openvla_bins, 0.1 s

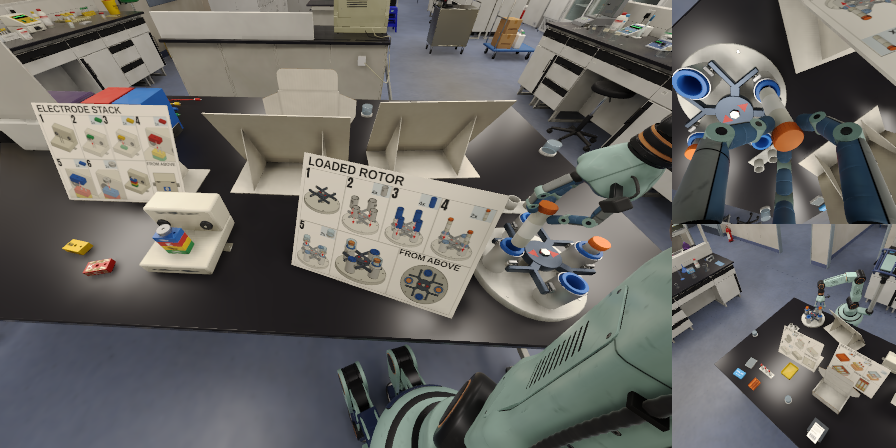R 420 -28 447, -15 48 87, -36 -84 40, 28, tips 0 -20 145, 21 12 146, -19 11 145. Base. Head -17 50. Camera 553, 0 -64 -77

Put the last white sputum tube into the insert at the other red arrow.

128 129 131 128 128 128 23 128 128 128 128 128 128 128 128 128 128 128 128 128 128
